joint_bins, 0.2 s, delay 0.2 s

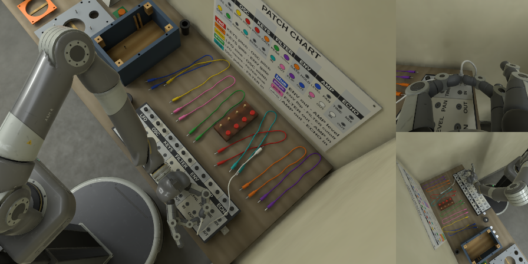R joints -19 70 -32 127 110 -53 111, 359 -369 108, -12 -97 -22, -99 12 3, 3, tips 0 -16 159, 30 94 177, 0 10 161, -30 94 177. Torso joints 879. Base. Camera 311 -425 1184, 23 22 -95, 66 -75 -2

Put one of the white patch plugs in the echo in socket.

128 128 128 128 128 128 128 0 128 122 132 128 125 129 128 136 135 128 125 129 128 128 128 128
